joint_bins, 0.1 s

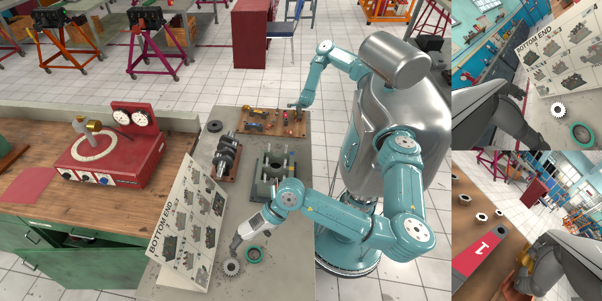R joints 103 61 -127 133 56 -100 163, 348 -359 -5, 0 0 -100, 9 -100 0, 12, tips 17 27 106, 18 65 107, 6 43 70. L joints 100 85 -78 99 64 -78 50, 491 547 198, 0 0 -100, -81 -58 0, 96, tips 15 12 123, 21 -106 124, 4 -106 125. Torso joints 286. Base. Camera 434 907 938, 20 -69 -70, -98 -21 -7

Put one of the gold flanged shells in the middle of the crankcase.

128 128 128 128 128 128 128 0 128 128 128 128 128 128 128 128 127 128 128 128 128 128 128 128 255 128 128 128 128 128 128 128 128 128 128 128 128 128
